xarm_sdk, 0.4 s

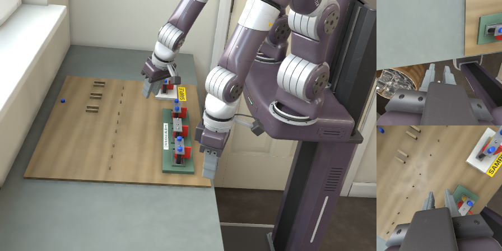R 443 -78 111, 22 -25 -94, -74 -67 0, 28. L 291 367 146, 0 -1 -100, -34 -94 0, 24. Base. Camera 448 1184 759, -9 -85 -52, -99 5 11
right.set_servo_cartesian([442.5, -77.8, 110.8, 179.9, -19.6, -48.0])
right.set_gripper_position(254)
left.set_servo_cartesian([291.5, 366.6, 145.6, 179.7, -0.2, -19.7])
left.set_gripper_position(215)
base.move(0.0, 0.0, 0.0)

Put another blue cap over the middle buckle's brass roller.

right.set_servo_cartesian([546.8, -105.6, 110.2, 180.0, -23.8, -28.4])
left.set_servo_cartesian([291.4, 366.6, 145.6, 179.8, -0.1, -19.7])
base.move(0.0, -0.1, 0.0)
